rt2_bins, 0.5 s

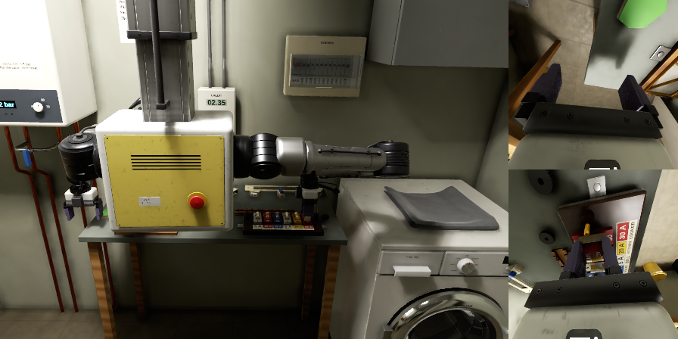R 328 -437 65, 0 0 -100, -100 5 0, 29. L 326 395 55, 0 0 -100, 0 -100 0, 94. Base. Camera -829 -147 698, 93 -7 -37, -6 -100 2

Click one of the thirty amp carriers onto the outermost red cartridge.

0 128 128 128 128 128 128 136 128 128 128 128 128 128 0 128 128 128
